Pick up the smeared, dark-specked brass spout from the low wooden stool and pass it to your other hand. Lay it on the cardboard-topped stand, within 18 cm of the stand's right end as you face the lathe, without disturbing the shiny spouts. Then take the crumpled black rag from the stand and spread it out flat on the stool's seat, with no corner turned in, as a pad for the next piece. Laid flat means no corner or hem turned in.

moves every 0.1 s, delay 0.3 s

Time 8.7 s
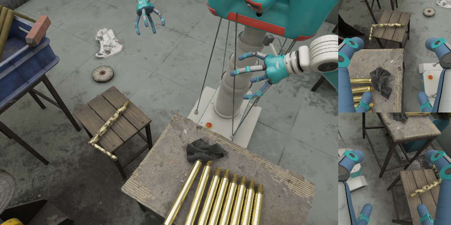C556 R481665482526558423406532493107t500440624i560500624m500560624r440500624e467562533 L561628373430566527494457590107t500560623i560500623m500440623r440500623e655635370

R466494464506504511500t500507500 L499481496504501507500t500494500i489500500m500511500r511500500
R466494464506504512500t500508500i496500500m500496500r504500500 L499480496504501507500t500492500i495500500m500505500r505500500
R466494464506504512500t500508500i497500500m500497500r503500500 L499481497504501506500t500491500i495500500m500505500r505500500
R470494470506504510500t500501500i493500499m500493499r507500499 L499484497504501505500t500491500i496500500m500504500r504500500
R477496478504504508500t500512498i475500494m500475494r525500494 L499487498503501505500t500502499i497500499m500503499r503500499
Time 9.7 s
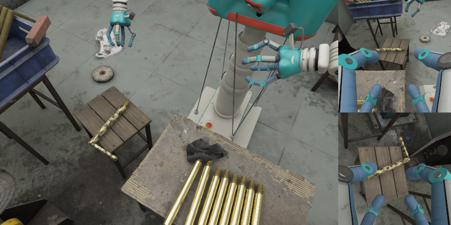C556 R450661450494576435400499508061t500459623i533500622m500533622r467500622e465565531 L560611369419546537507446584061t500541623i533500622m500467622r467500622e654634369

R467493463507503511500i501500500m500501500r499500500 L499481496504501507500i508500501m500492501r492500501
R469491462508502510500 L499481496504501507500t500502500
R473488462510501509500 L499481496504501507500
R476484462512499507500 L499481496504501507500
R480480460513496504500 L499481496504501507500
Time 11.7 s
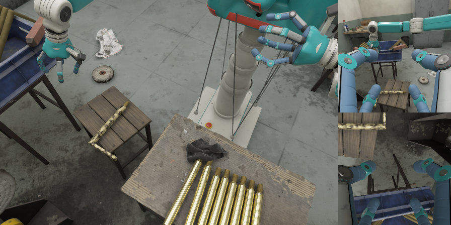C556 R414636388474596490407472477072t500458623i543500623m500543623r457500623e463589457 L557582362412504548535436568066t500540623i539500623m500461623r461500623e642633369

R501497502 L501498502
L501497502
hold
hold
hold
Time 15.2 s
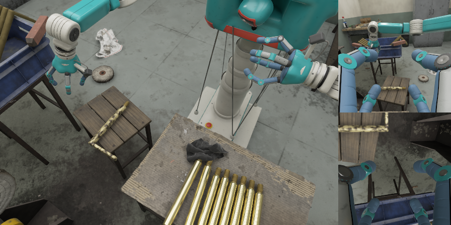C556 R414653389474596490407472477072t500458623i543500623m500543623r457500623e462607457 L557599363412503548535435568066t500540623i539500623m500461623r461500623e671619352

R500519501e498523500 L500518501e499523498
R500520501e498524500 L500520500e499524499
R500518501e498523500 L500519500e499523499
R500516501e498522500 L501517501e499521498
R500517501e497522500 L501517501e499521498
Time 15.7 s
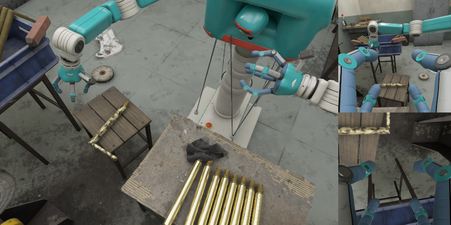C556 R414664389474596490407472477072t500458623i543500623m500543623r457500623e461620458 L557610362412503548535435568066t500540623i539500623m500461623r461500623e671631351

R501518501e497522500 L500517501e499522498
R501518501e497522500 L500517501e499521498
R500518501e498522500 L501517501e499521498
R500518501e498522500 L501518500e500521498
R501516501e497521500 L500517501e499520497
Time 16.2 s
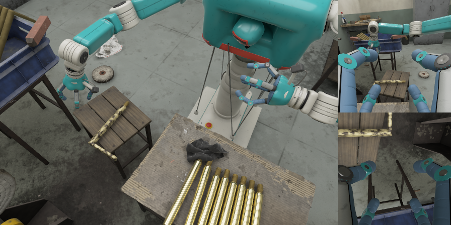C556 R414675389474596490407472477072t500458623i543500623m500543623r457500623e460632458 L557621362412503548535436568066t500540623i539500623m500461623r461500623e671643350

R501516500e497521500 L500517501e499521497
R500517501e497522499 L501517501e499522497
R500518501e497523500 L501518500e499522497
R500520501e497524500 L500520501e499523497
R500520500e497524499 L500519501501500500500e499523497
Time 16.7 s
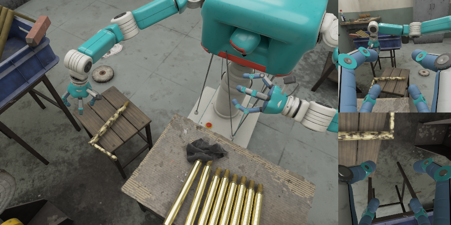C556 R414685389474596490407472477072t500458623i543500623m500543623r457500623e458644459 L557631362412503548535435568066t500540623i539500623m500461623r461500623e670655349

R501519500e497523499 L500518501e499522497
R501517501e497522500 L501518500e499521497
R500517501e497522500 L501518500e499521497
R500518501e497522499 L500517501e499522497
R500517501501500500500e497522499 L500517501e499521497
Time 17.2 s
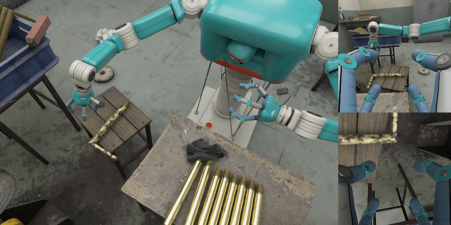C556 R414697389474596490407472477072t500458623i543500623m500543623r457500623e457658459 L557642362412503548535435568066t500540623i539500623m500461623r461500623e670667348

R500516501e497522499 L501517501e499521496
R501518500500500500500e496524500 L501518501e499522496
R501519500e496525501 L500519501e499523496
R500520501e496526501 L500520501e499524496
R500519501e496526501 L501519500e499524496
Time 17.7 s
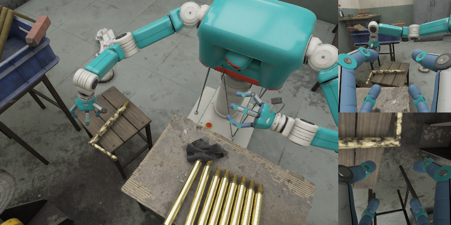C556 R414707389474596491407473477072t500458623i543500623m500543623r457500623e455670459 L557653362412503548534435567066t500540623i539500623m500461623r461500623e670679346

R500520501e496526500 L501519501e499524496
R500520501e497526500 L500521501e498525496
R500519500e497525500 L500520501e498524496
R500518501e496524500 L501518501e498523496
R500518501e496525501 L501518501e498523496
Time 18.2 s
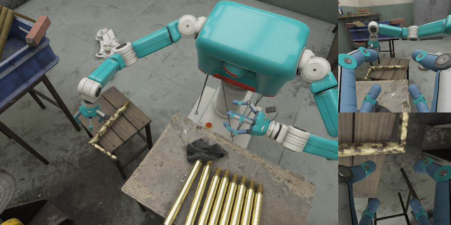C556 R414719389474596491407473477072t500458623i543500623m500543623r457500623e453684459 L557665362412503548534435568066t500540623i539500623m500461623r461500623e670692344

R500519501e497526500 L500519501e498524496
R500517500499500500500e497525500 L500518501499500500500e498523496
R500514500e496523500 L501515501e498521495
R501511501e496521499 L501511501e498519493
R500507501e497517499 L501508501e498515495
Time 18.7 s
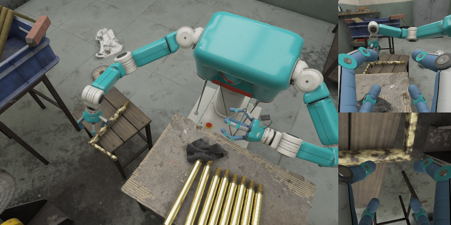C556 R414730389474596491407473477072t500458623i543500623m500543623r457500623e451698459 L557676362412503548535435568066t500540623i539500623m500461623r461500623e669705341

R500504500e499511498 L501504502e498511498
Re500506499 L501501502e498507500
R501500500
hold
hold
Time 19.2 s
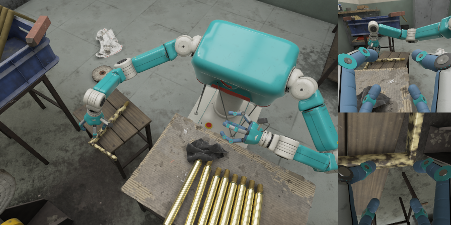C556 R414735389474596490407472477072t500458623i543500623m500543623r457500623e449708459 L557681363412504548535436568066t500540623i539500623m500461623r461500623e668714338

hold
hold
R500504501t500505500i495500500m500495500r505500500
R500510501499500498500
R500518501499500496500t500505500i495500500m500495500r505500500
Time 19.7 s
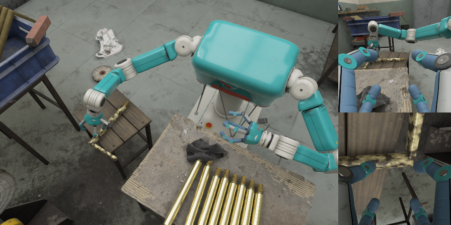C556 R414735389474596490407472477072t500458623i543500623m500543623r457500623e449708459 L557681363412504548535435568066t500540623i539500623m500461623r461500623e668714339

R500524501499501496500t500508499i489500498m500489498r511500498
R500525501499501497500t500501500i498500500m500498500r502500500
R500522501500500497500
R500518501
R500515501
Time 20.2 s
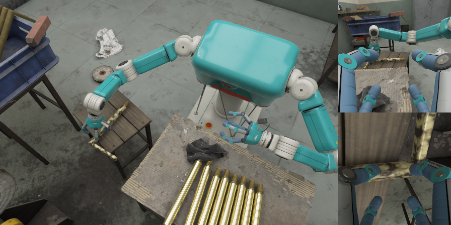C556 R414743389478597489405476478059t500464623i536500623m500536623r464500623e450711460 L557681363412504548535435568066t500540623i539500623m500461623r461500623e668714339

R500511501i501500500
R501506500
R501504500
hold
hold
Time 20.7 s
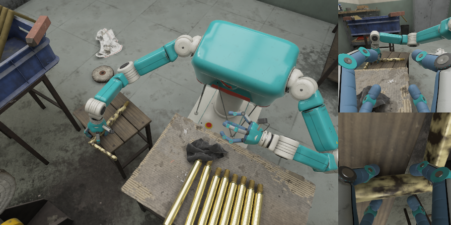C556 R414753389481598489405479478059t500464623i536500623m500536623r464500623e452715460 L557681363412504548535435568066t500540623i539500623m500461623r461500623e668714339

R499504500502501495500t500503501i496500500m500496500r504500500
R499506499503501490500i495500500m500495500r505500500
R500505499502500493500t500504501i495500500m500495500r505500500
R500503500501500498500t500504500i495500500m500495500r505500500
Rt500504500i495500500m500495500r505500500
Rt500505500i495500500m500495500r505500500
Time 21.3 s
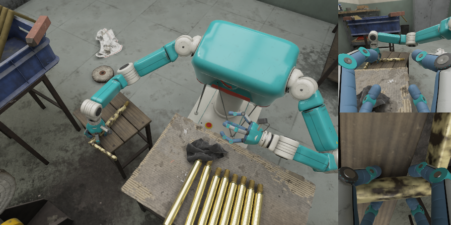C556 R414754389491599492403489478053t500467623i533500623m500533623r467500623e452714457 L557682363412503548535435568066t500540623i539500623m500461623r461500623e668714339

Ri495500500m500495500r505500500
Rt500504500i501500500m500501500r505500500
Rt500504500i501500500m500501500r500500499
Rt500501500i498500499m500498499r501500499 L499498500499500500500
R499501501t500510497i482500494m500482494r516500494 L498497500
R499496501499500501500t500522490i466500482m500466482r533500482 L496494501499501499500
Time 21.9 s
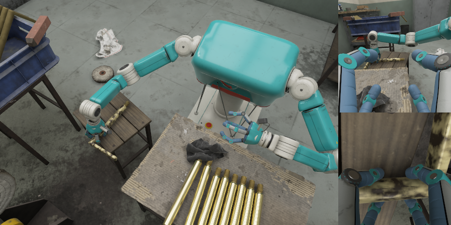C556 R414754389492599493403490478044t500472623i530500624m500529624r473500624e452714456 L557682363412504548535435568066t500540623i539500623m500461623r461500623e668714339

R500489501498500502500t500531481i456500468m500457468r543500468 L495492501499501498500
R501478500497500501500t500529482i457500469m500458469r541500469 L494489501498501497500
R502468500495500500500m500459471r539500471 L493488501498501497500
R505463500493499498500i459500471m500461473 L492487501498501497500
R509464499493499495500 L492487501498501497500
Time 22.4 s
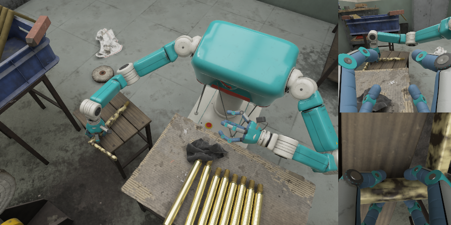C556 R414752389490599491403489478036t500475622i526500622m500524621r477500621e452714457 L555679363413506549534436569066t500540623i539500623m500461623r461500623e666712337

R513467498492499491500 L492487501498501496500
R515472497490498487500 L491486500498501497500
R516475498490497485500e498495505 L491487501498502497500
R518475497490497485500e497493506 L491487501498501497500
R518475496490497485500e497492508 L491489502498501497500
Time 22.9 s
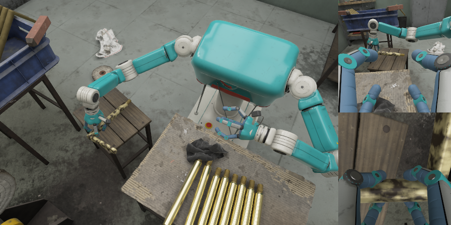C556 R419736388499597476403494478035t500475622i525500622m500524621r477500622e450711460 L551673363415514550531436571066t500540623i539500623m500461623r461500623e659703332

R518476496490497485500e497494507 L490491502498501498500
R517477497490498485500e500500503 L489494503499500498500
R518476497490498485500e502505500 L488497504499500499500
R518476497489497484500e503507498 L487498504
R518477496490497484500e504508496 L487500504
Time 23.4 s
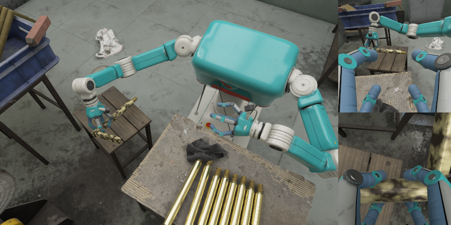C556 R429725385525587457405514472035t500476622i525500622m500524621r477500622e449709464 L545668363417520552530437572066t500540623i539500623m500461623r461500623e651696329

R518477496490497485500e505508495 L487499505
R519477496490497485500e505509495 L487500505
R521478495491498484500 L486501504
R524477493491498484500 L486500504
R526475491492498484500 L487499505
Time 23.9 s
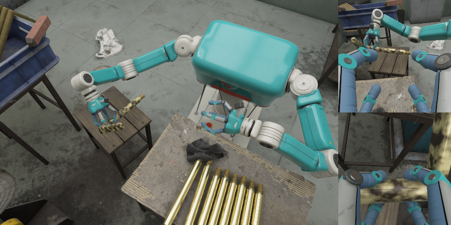C556 R439713382549566443413531462035t500476622i525500622m500524621r477500622e450713463 L537668365417521552529438572066t500540623i539500623m500461623r461500623e644694328

R529476490493498483500 L488500505
R532475489493498482500 L489501504
R533475488493498482500 L490501504
R533475487494498483500 L491500505
R533476488494498483500 L493500504
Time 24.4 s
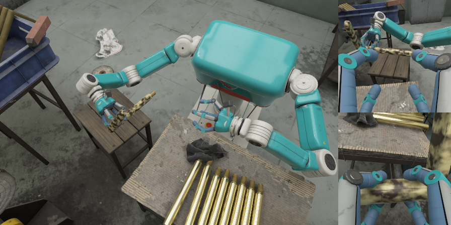C556 R454701377567538436427548452034t500476621i525500622m500524621r477500622e455720459 L529669367417521552529438572066t500540623i539500623m500461623r461500623e636694329

R533476488494498483500 L493500504
R533476488494498482500 L493500504
R534476487493498482500 L493500504
R534476487493498483500 L494501504
R533476488494498483500 L494501504
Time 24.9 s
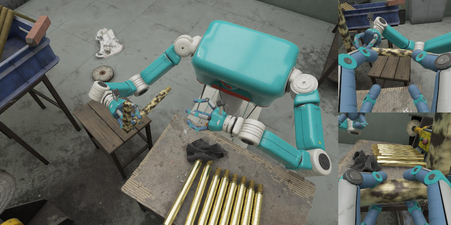C556 R472688369576506436446560442034t500477621i525500622m500524622r477500622e463729451 L524670369417521552529437572066t500540623i539500623m500461623r461500623e631694329

R533476488494498483500 L493500504
R529479489495498486500 L494500503
R524482491496499488500 L496499503
R517487494498499491500 L497499503
R512491497499499495500t500525485i459501470m501459470r539501471 L498499502
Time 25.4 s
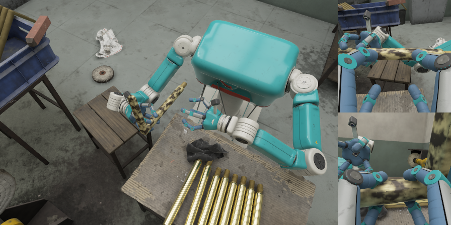C556 R490676362576473440469565431034t500478620i525500622m500525622r477500622e476738441 L520671371417521552529437572066t500540623i539500623m500461623r461500623e628694330

R506494499500500497500
hold
R501497500502500499500
Ri459501470r539501471
Ri459501470r539501471 Lt500498500i499500500m500501500r501500500
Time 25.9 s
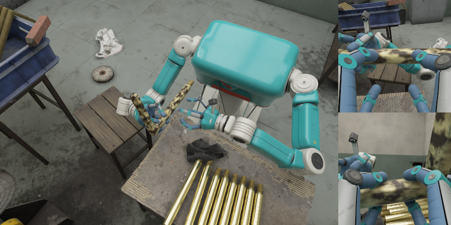C556 R497672359572461443477564427034t500478620i525500622m500525622r477500622e484741437 L519672372417521552529437572066t500540623i539500623m500461623r461500623e626694330

R501497501502500500500i459502470r539502471 L498498502t500496499i495500499m500505499r505500499
Ri459502470r539502471 L495498503499499500500t500498500i499500500m500501500r501500500
Ri459502470m501459470r539502471 L489499504499498501500
Rt500524486i459502470m501459470r539502471 L485500505498498501500
Ri459502470m501459470r539502471 L484500506
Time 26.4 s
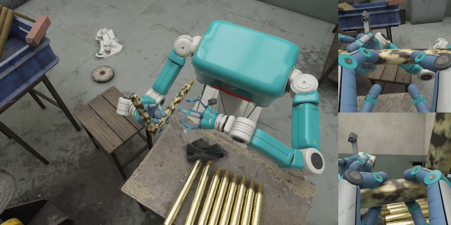C556 R497672359572462442477565428034t500478620i525500622m500525622r477500622e484741437 L518672372417521551529438573061t500537623i537500623m500463622r463500623e626694330

Ri459502470m501459470r539502471 L485499506499499501500
Ri459502470m501459470r539502471 L486500506
Ri459502470m501459470r539502471 L488501505
Ri459502470m501459470r539502471 L491501504
Ri459503470m501459470r539503471 L494499503
